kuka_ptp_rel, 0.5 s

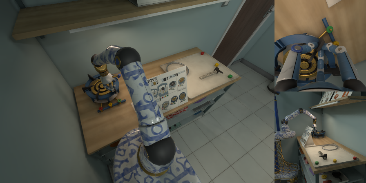R joints 6 52 21 77 -26 66 -100, 580 30 923, -15 -14 -98, -53 84 -4, 10, tips 0 -17 146, 8 7 144, -8 7 145. Torso joints 583. Base. Camera 7 117 1600, 55 -28 -79, -46 -89 0

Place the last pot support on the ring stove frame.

PTP_REL {A1 0.25, A2 -2.09, A3 0.55, A4 -0.63, A5 0.76, A6 2.63, A7 -0.71}
GRIP(29.3)
SET_thumb({thumb_x 0.0, thumb_y -2.9, thumb_z 0.2})
SET_index({index_x 6.6, index_y 2.3, index_z 1.8})
SET_middle({middle_x -6.0, middle_y 2.9, middle_z 1.0})
